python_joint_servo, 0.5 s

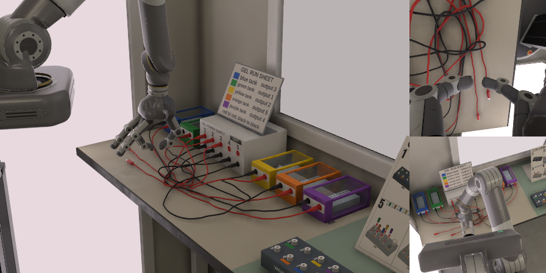R joints -24 47 15 121 -33 22 -140, 384 264 869, -7 -1 -100, -96 -28 7, 15, tips 0 -21 158, 30 124 157, 0 18 160, -30 125 157. Torso joints 888. Base. Camera 293 -1493 1590, 13 92 -36, 99 -14 -1
arm.servo_j([-0.419, 0.813, 0.261, 2.113, -0.584, 0.382, -2.451])
arm.gripper.move(0.015)
arm.move_thumb(0.000, -0.021, 0.158)
arm.move_index(0.030, 0.124, 0.157)
arm.move_middle(0.000, 0.018, 0.160)
arm.move_ring(-0.030, 0.125, 0.157)
torso.move(0.888)
base.move(0.000, 0.000, 0.000)

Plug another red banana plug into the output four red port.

arm.servo_j([-0.699, 0.819, 0.238, 2.114, -0.639, 0.353, -2.317])
arm.move_index(0.030, 0.125, 0.157)
arm.move_ring(-0.030, 0.125, 0.156)
